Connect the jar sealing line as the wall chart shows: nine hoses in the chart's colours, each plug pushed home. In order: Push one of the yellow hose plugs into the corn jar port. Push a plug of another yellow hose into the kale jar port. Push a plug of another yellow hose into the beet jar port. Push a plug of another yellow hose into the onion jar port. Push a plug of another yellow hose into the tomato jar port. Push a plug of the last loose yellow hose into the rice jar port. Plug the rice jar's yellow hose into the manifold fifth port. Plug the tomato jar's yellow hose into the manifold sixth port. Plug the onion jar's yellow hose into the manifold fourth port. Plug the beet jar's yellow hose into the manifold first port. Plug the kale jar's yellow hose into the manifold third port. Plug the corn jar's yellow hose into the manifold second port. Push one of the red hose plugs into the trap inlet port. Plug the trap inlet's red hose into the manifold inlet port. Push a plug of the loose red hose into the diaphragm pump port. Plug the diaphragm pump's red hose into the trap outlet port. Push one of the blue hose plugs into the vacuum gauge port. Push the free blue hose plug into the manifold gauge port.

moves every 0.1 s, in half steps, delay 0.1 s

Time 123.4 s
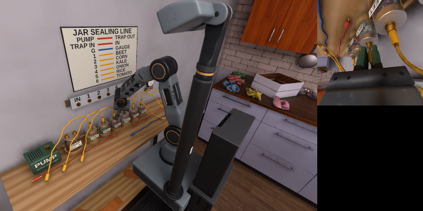C532 R453654473495587550400498493013e510553415

R503510534
R501506516502500500500
R500502502
hold
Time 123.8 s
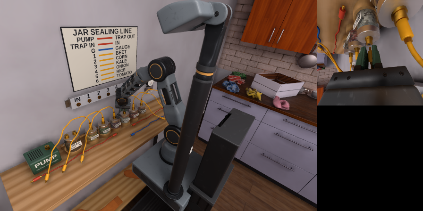C532 R454655479496585553400500492013e508555419

hold
hold
hold
R500502502498500498500
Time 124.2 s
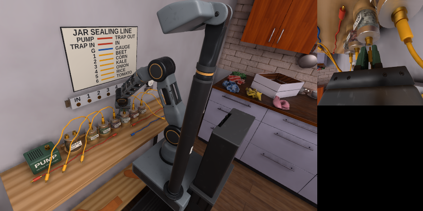C532 R454655479496585553400500492013e508555419

R500506502
R502510502
R502510500
R500510500
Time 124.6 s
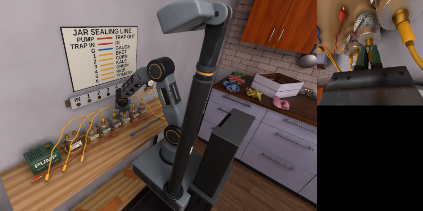C532 R454657479496585552400500492013e507555419

R500510500
R500510500
R500510500
R500510500
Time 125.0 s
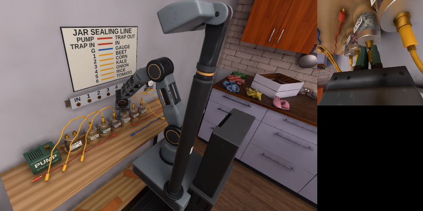C532 R454658479496585553400500492013e506556420

R500512500
R500512500
R500512500
R500514500
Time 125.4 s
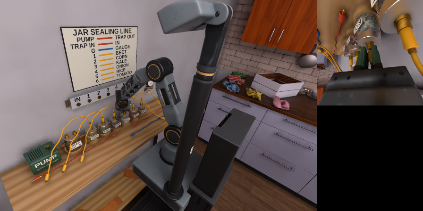C532 R454659479496585553400500492013e506556420

R500516500
R500520500
R500524500
R500526500
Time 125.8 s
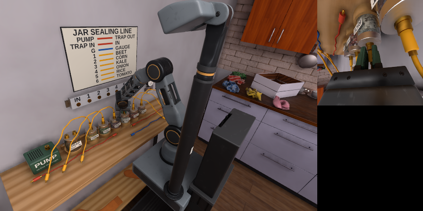C532 R454660479496584553400500492013e505556420

R500526500
R500530500
R498502500496500498500
hold
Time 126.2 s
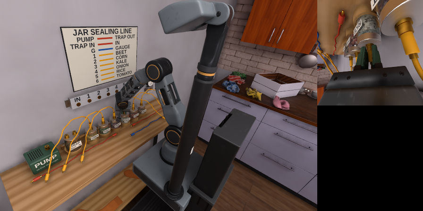C532 R454660479496584554400500492013e505557421

hold
hold
R500502502
hold
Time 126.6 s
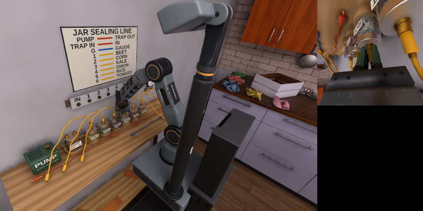C532 R454660479496585553400501492013e505557421

R500500500
hold
hold
hold
R500500500500500500517
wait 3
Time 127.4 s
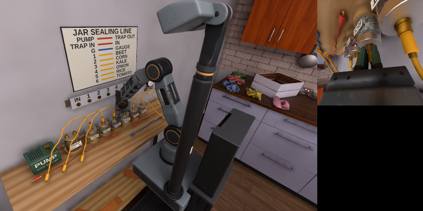C532 R454660479496585553400501492013e505557421

hold
hold
R501500494
R510496473498500500500
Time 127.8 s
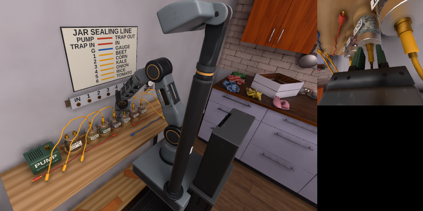C532 R454660479496585553400501492030e505557421

R527492460496502500500
R560492471492508505500
R582498493487516509500
R581500509483524512500
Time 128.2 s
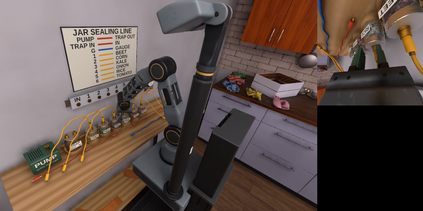C532 R460659473497586550400499495030e511553417

R567502512479528514500
R561502515479530514500
R562502517479528514500
R562502517479528514500
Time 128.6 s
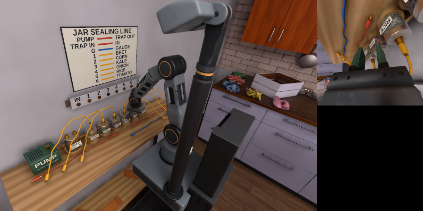C532 R476659475496592538402490515030e520551416

R561500515479530514500
R561500515479530514500
R560502517479528514500
R560502517479528514500
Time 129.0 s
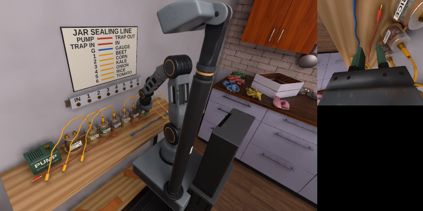C532 R489659478493597525409483538030e525550417

R560500517479530514500
R560500517479528514500
R560502517479528514500
R560502517479530514500
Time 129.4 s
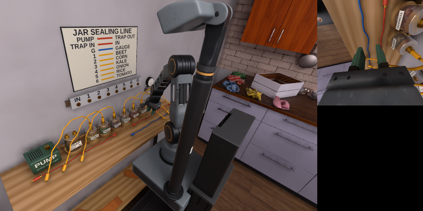C532 R502659482486598511422482559030e529550420

R560500517479530514500
R558500517479528514500
R558500521479528514500
R556502523479528514500
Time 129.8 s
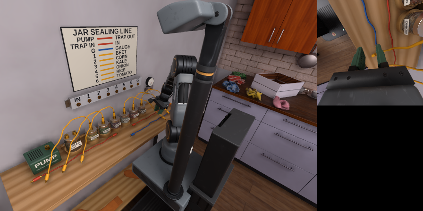C532 R514659485476597500439485577030e534551425

R555504527479528514500
R551504534479528514500
R544508544479528512500
R527516558483522510500
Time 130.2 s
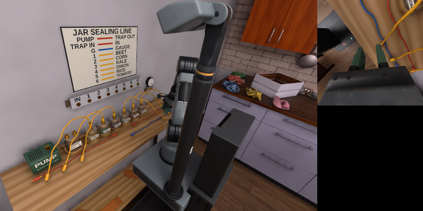C532 R526660492465593491458492590030e539555434

R511526561489516507500
R499536538
R493534515
R494520503
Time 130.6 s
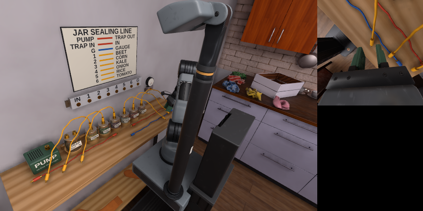C532 R530665502458590487470500595030e543563446

R498506500
hold
hold
R496514498498514504500
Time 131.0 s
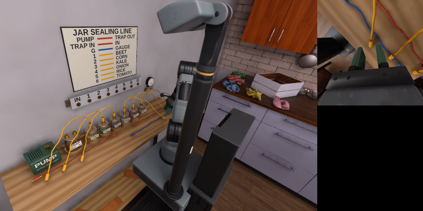C532 R529667503458590488470499595030e543564448

R492528497497526508500
R490532497497534512500
R490532497499534512500
R488538497499530510500
